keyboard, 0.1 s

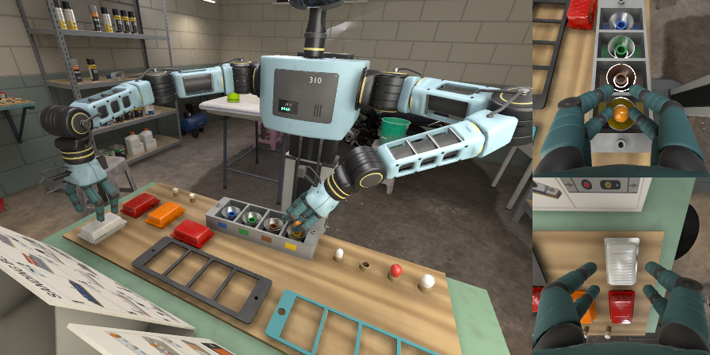R -416 380 525, 0 100 0, -91 0 42, 63, tips 19 -40 131, 19 40 131, -19 40 131, -19 -40 131. L 84 386 513, -57 79 24, 39 0 92, 19, tips 19 18 131, 19 -17 131, -19 -18 131, -19 18 131. Base. Camera 464, 2 47 89, 100 -4 0

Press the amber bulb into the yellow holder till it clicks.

L> f3
